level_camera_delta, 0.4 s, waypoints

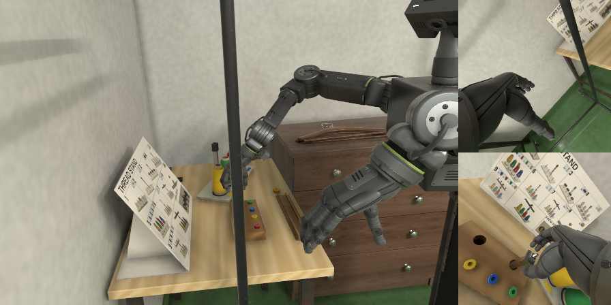R -7 496 984, 0 100 0, -100 0 -8, 38, tips 13 14 104, 20 65 105, 5 65 105, -8 34 55, -18 33 50. L 145 288 395, 0 100 0, 100 0 -10, 81, tips 13 10 103, 18 -89 104, 3 -89 105, -11 -90 102, -24 -88 86. Base. Camera 605, -2 35 94, 100 6 0

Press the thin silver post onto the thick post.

R500501500500500500488t500505500i500495500m500496499r500500499l500500499 L500500500500500500500 B500500500
